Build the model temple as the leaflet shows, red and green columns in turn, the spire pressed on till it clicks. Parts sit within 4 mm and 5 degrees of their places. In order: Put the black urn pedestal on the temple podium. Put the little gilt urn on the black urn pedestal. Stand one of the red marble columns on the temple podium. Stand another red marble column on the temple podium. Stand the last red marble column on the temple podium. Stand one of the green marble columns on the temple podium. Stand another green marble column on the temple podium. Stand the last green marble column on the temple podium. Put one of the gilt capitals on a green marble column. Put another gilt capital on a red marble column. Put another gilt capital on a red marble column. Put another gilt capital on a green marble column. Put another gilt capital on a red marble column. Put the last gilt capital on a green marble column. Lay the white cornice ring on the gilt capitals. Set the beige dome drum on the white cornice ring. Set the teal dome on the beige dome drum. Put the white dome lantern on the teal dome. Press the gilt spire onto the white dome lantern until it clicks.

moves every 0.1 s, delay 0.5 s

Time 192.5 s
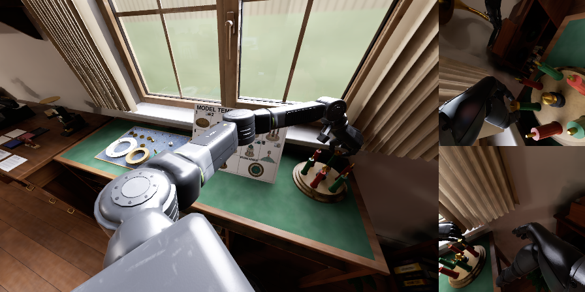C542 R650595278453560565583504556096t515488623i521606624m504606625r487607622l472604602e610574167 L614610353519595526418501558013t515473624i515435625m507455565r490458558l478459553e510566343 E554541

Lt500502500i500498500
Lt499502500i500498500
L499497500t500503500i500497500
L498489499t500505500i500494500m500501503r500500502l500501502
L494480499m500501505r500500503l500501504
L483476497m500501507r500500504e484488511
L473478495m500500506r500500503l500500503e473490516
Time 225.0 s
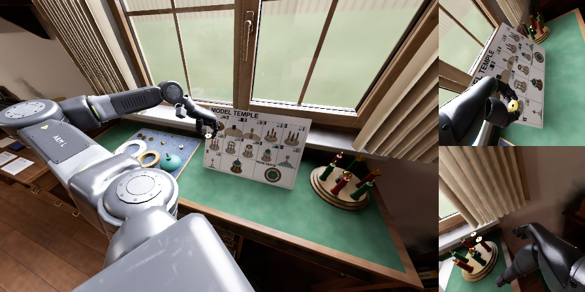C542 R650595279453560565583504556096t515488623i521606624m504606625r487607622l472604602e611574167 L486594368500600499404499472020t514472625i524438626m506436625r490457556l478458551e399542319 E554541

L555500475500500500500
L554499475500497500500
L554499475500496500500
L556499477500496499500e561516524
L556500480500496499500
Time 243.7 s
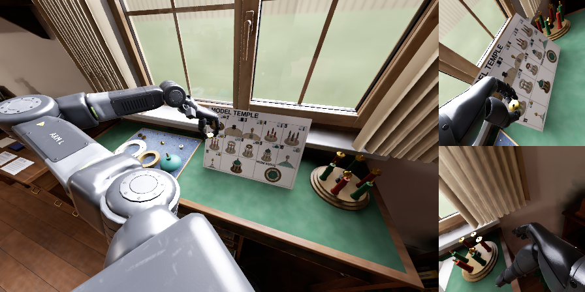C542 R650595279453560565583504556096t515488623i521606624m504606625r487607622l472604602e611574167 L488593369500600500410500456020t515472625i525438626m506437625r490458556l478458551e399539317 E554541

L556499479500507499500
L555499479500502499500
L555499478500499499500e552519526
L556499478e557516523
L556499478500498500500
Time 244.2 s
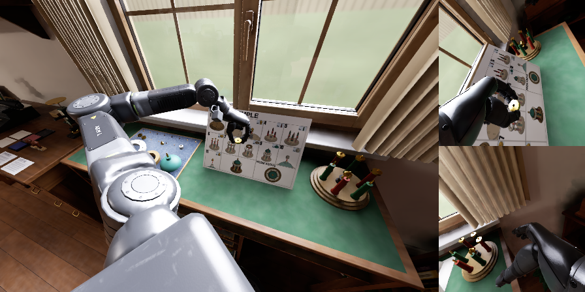C542 R650595279453560565583504556096t515488623i521606624m504606625r487607622l472604602e611574167 L516593358500600500401500487020t515472625i525438626m506437625r490458556l478458551e414548337 E554541

L555501478500498500500
L555500478
L554500479501499499500
L555499478501498499500
L554500478
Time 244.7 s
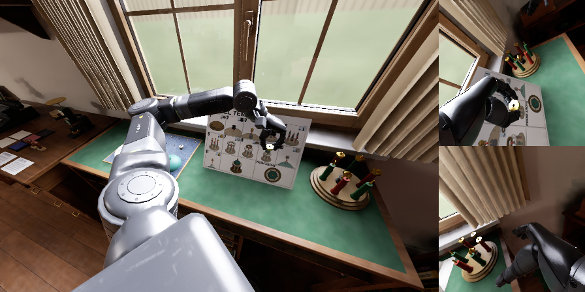C542 R650595279453560565583504556096t515488623i521606624m504606625r487607622l472604602e610573167 L544593348501600499401500490020t515472625i525438626m506437625r490458556l478458551e440559352 E554541

L555501478500499500500e559501491
L554501479500498500500e557499487
L554500479e556498483
L554501479e554499479
L553502480500499499500e551498476
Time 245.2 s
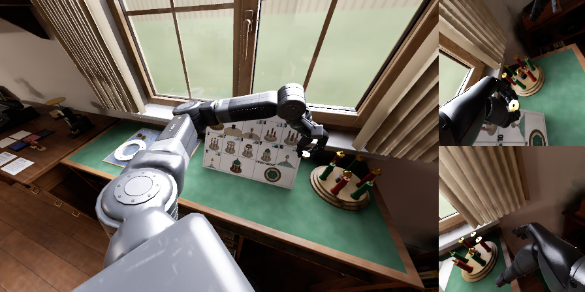C542 R650595278453560565583504556096t515488623i521606624m504606625r487607622l472604602e610574167 L572594337501600499401500487020t515472625i525438626m506437625r490458556l478458551e471564356 E554541

L551503481500498498500e547498474
L544506483t503484496i497511497m500506498r500499500
L535507487
L524510491
L515514495
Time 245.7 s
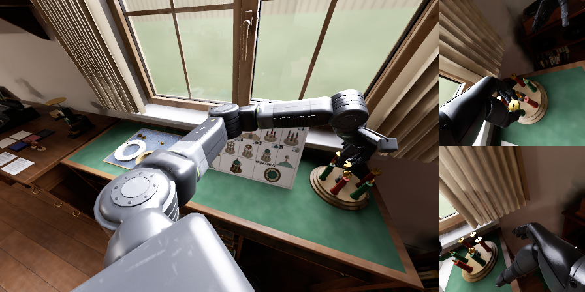C542 R650595278453560565583504556096t515488623i521606624m504606625r487607622l472604602e610574167 L600595326500600499401499485020t515472625i525438626m506437625r490458556l478458551e501565348 E554541

L508513498
L503507499
hold
L498499500
hold
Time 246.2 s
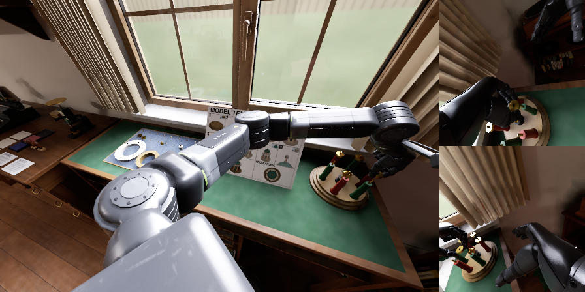C542 R650595278453560565583504556096t515488623i521606624m504606625r487607622l472604602e610574167 L619600319501600499401500483021t516473625i524437626m506437625r490457556l478458551e519564337 E554541

hold
hold
L498499501
L496499501
hold
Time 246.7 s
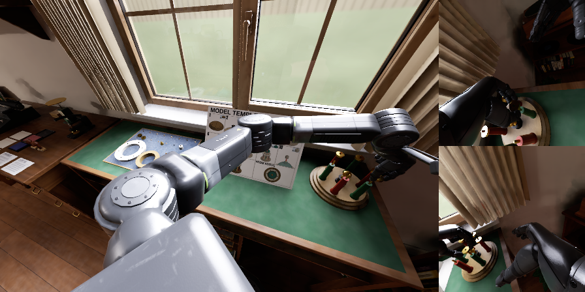C542 R650595278453560565583504556096t515488623i521606624m504606625r487607622l472604602e610574167 L621603318501600499401501483021t516473625i524437626m506437625r490457556l478458551e521566335 E554541

hold
Lt501484495m499505498
hold
hold
hold
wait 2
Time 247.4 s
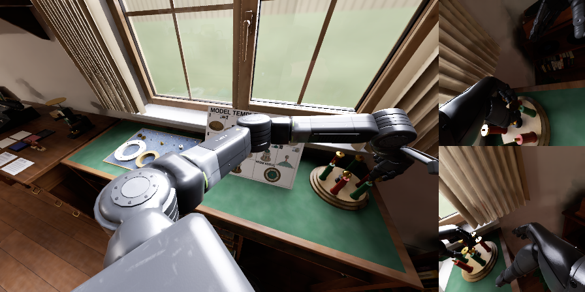C542 R650595278453560565583504556096t515488623i521606624m504606625r487607622l472604602e610574167 L621603318501600499401501483021t516473625i524437626m506437625r490457556l478458551e520566335 E554541

L499500501499500500500
L499502502498500499500
L499505502498500499500
L498508501
L498509500
L498510500
L499510500
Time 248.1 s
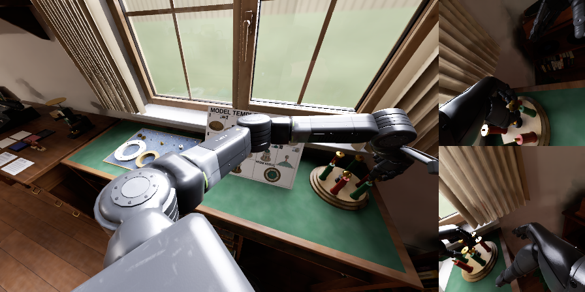C542 R650595278453560565583504556096t515488623i521606624m504606625r487607622l472604602e610574167 L621603319501600499401501483020t515473624i524437626m505437625r490457556l478458551e520567335 E554541

L499510500
L499506500t501484496i499511496
hold
L498499500
hold
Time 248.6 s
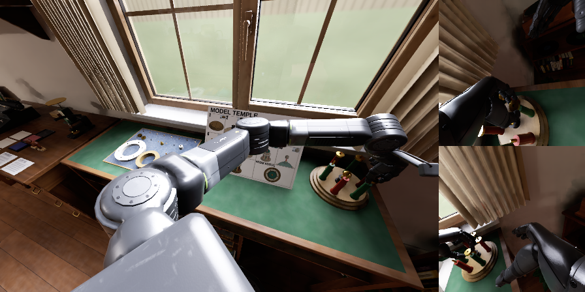C542 R650595278453560565583504556096t515488623i521606624m504606625r487607622l472604602e610574167 L621607319502600497401501483020t515473624i524437626m505437625r490457556l478458551e519569335 E554541

hold
hold
hold
hold
hold
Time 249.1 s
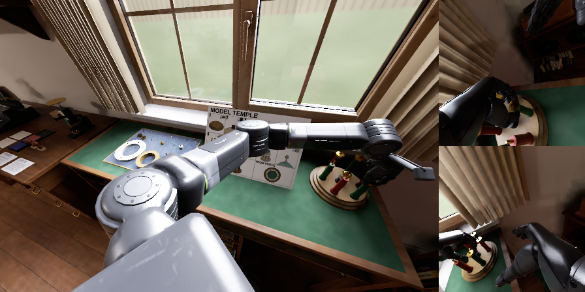C542 R650595278453560565583504556096t515488623i521606624m504606625r487607622l472604602e610574167 L621610319502600497401501483020t515473624i525438626m505437625r490457556l478458551e519571335 E554541

Lt501492498i499505498m500502499
L499498500t501500500i500501500m500501500
Lt500501500i500499500m500499500
Lt500502500i500498500m500498500
Lt500502500i500498500m500497500
L498497500t500502500i500497500m500497500
L496488501t500506500i499490500m500492500r500502503l500501503
L493478503t500504500r500503504
L480474507i499494500m501495500r500502507l501502506e486488514
L468477511l501501504e475490521
L466485513r500500504l500500503
L474491510r500500502l500500502
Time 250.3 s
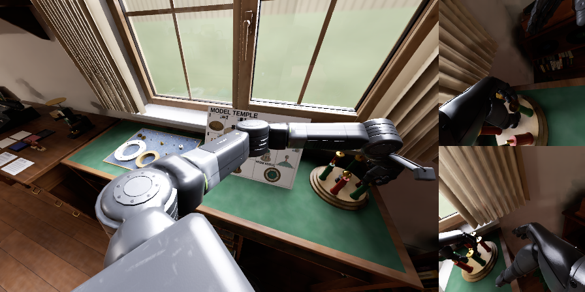C542 R650595278453560565583504556096t515488623i521606624m504606625r487607622l472604602e610574167 L621610319502600497401501483027t515476625i525435626m505434625r490457556l478458551e519571335 E554541

L486496505r500500502
Lr500500502
Ll501500501
hold
hold
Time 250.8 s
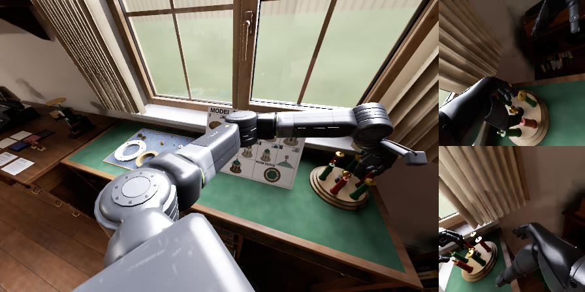C542 R650595279453560565583504556096t515488623i521606624m504606625r487607622l472604602e610574167 L611600323502600497401502483038t515480625i524427626m506427625r490459563l478460557e511567343 E554541

Ll500501501 B497504500
B490514500
B482527500
B475536500
B473539500
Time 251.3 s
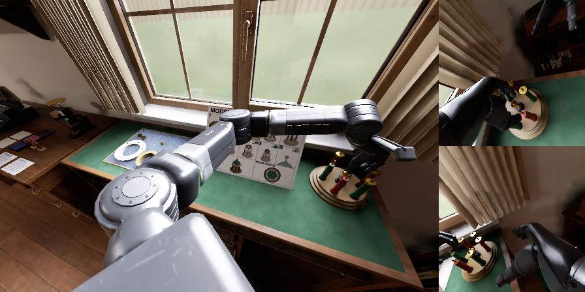C542 R650595279453560565583504556096t515488623i521606624m504606625r487607622l472604602e610574167 L608600324502600497401501483038t515480625i524427626m506427625r490460566l479460559e508567344 E554541

B476534500
B484523500
hold
hold
hold
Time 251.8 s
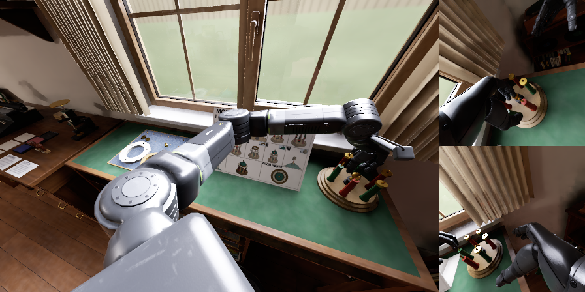C542 R649595279453560565583504556096t515488623i521606624m504606625r487607622l472604602e608573167 L606599324502600497401501483038t515480625i524427626m506427625r490460566l479461560e505567345 E554541

hold
hold
hold
hold
hold
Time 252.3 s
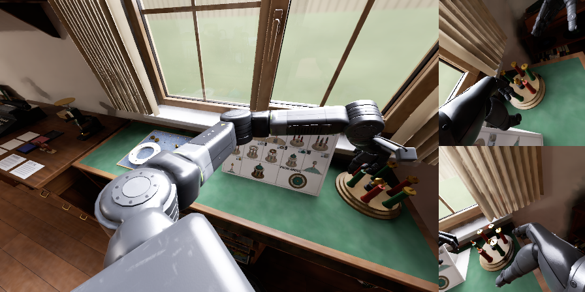C542 R651595278453560565583504556096t515488623i521606624m504606625r487607622l472604602e611574167 L608599323502600497401502483038t515480625i524427626m506427625r490460566l479461560e510567343 E554541

hold
hold
L490490503m500499500
L480482507t500505500i500495500m500495500
L464481514500499500500m500495500
